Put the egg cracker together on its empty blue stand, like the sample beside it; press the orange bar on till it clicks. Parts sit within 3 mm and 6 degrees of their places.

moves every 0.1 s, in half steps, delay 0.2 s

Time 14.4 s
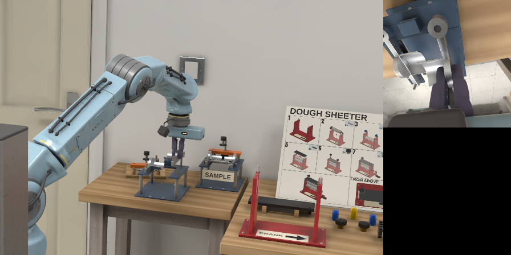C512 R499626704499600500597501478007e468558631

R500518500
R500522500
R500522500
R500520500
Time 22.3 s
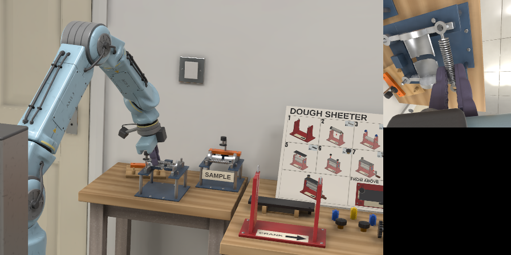C512 R486628696525595518479523405010e444537623

R496506501
R498508501
R500510500
R499510498
R500512500
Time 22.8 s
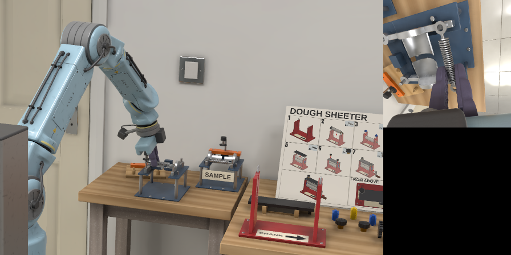C512 R485629696525595518479523405010e443537624

R500512500
R502512499
R502510499
R500508500
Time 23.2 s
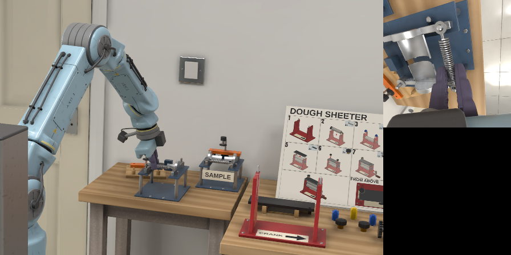C512 R485632696524595518479523405010e444538625

R500504500
hold
hold
R500500500500500500510
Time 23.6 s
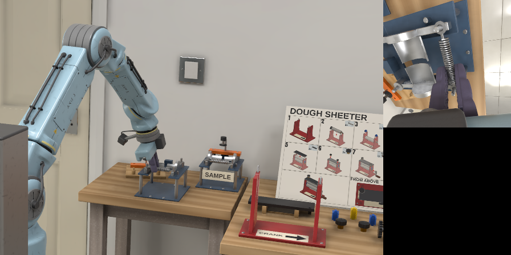C512 R485633696524595518479523405010e444539625

hold
hold
hold
R501498502
R499494504
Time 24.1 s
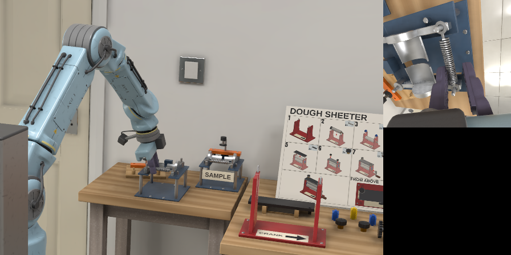C512 R485633696524595518479523405020e444539625

R498482507500494500500
R492466510499486498500
R490462517498468499513e514492482
R487472528497444497500e531500483
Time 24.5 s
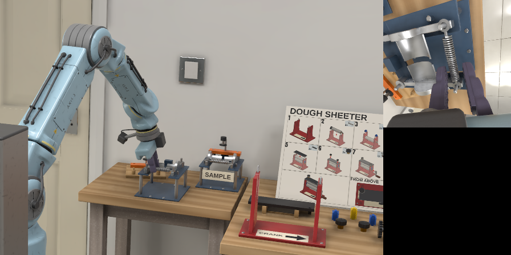C512 R485632697524595518481523405020e444538625

R492482538498428494500
R488488541498424492500
R486490541499424490500
R486492541503422489500
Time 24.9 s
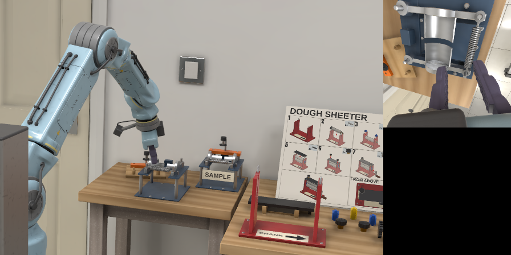C512 R483625702519595524518521404033e449538622

R487494543505424486500
R487496545506424486500
R484496548508426483500
R485496550509426481500
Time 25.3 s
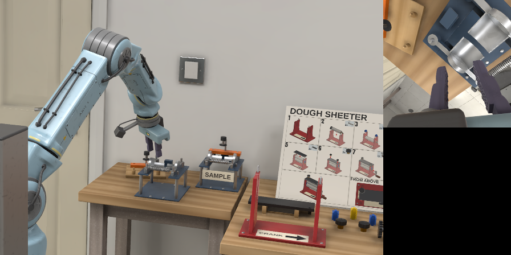C512 R480623711510594533569518430033e457542622

R483498559511426480500
R481502567513426478500e537554529
R478508581512442482500
R473516592508468490500
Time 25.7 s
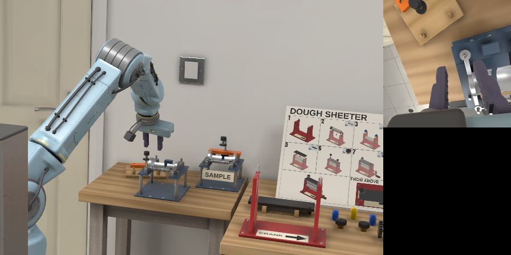C512 R477622723501591542597509478033e464549625

R475524582503486495500
R483530552
R493522527
R497512511
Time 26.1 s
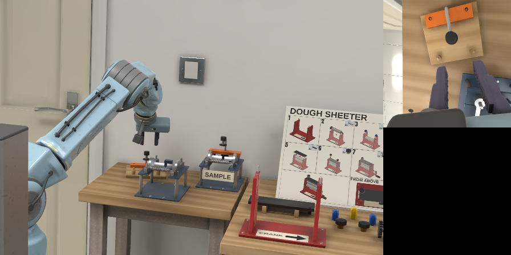C512 R472626741496588546600500508033e465564637

hold
hold
hold
R500504508
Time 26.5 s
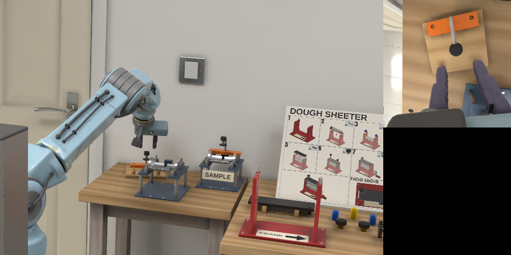C512 R471629744496588547600500508033e464568641

R501512518
R499530527
R499540527500502500500
R498538521
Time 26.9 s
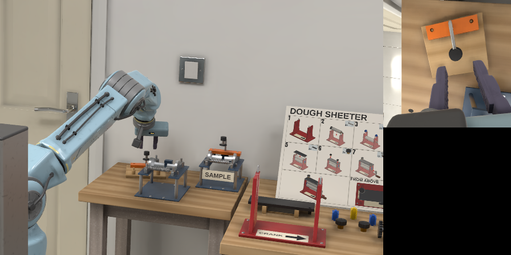C512 R471632747496588547600500508033e463572644

R500526515
R505516509
R509508504
R506502500
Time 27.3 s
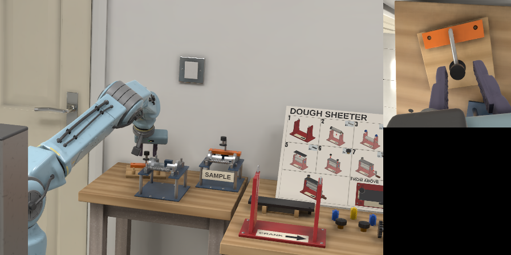C512 R471638751497588547600500507033e462577648

hold
hold
hold
R500500500500500500467
hold
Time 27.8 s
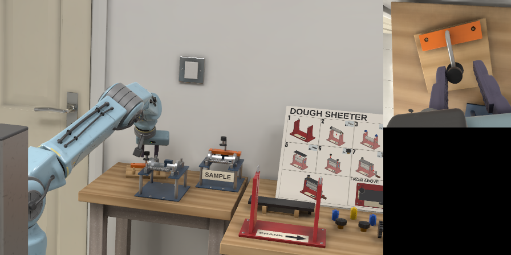C512 R472638751497588547600500507033e462579648

hold
hold
hold
hold
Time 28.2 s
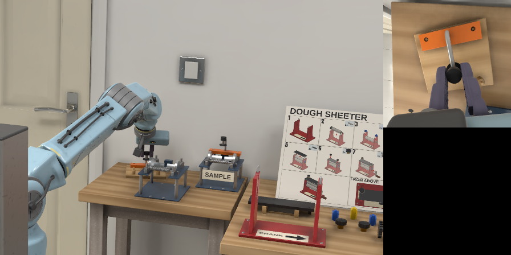C512 R472638751497588547600500507017e462579648

R500496500
R502482499
R503462495
R512444470500504500500
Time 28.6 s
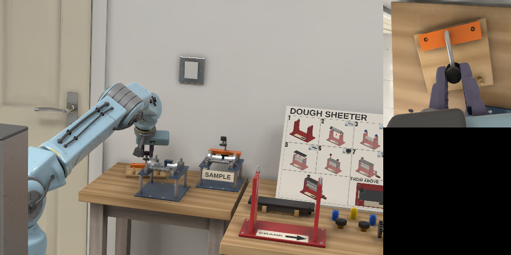C512 R472638751497588547600500507016e462579648

R523432440500508500500
R533432416500514500500
R535440408500520500500e522406413
R537446399500522500500
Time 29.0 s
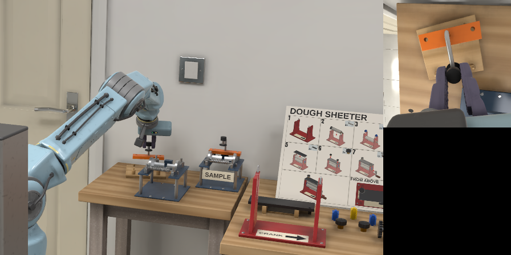C512 R475627745498588547600500504016e463568641

R539452398501522502500
R539462398501522502500
R538476403498520501500
R528498428498512501500
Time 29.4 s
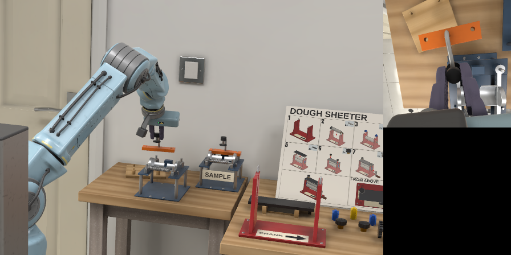C512 R482616724505588547599500488016e466548622

R516512458500506500500
R506514484
hold
hold
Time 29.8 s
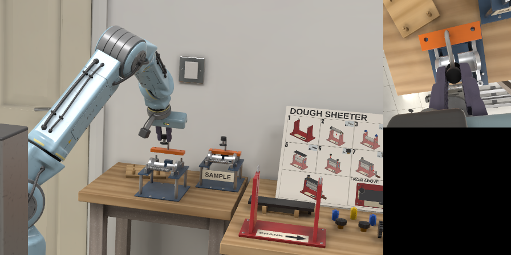C512 R488614708510588546598501478016e466539610

hold
hold
R502502501
R504506501
R504508501
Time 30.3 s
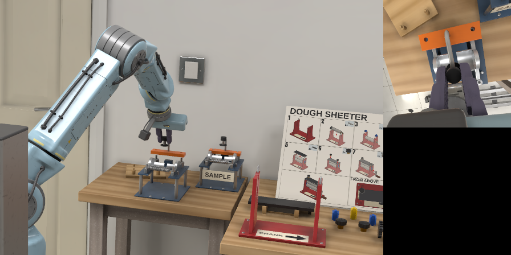C512 R489615707510588546598500478016e466539610

R502510499
R500510500
R500512500
R500514500
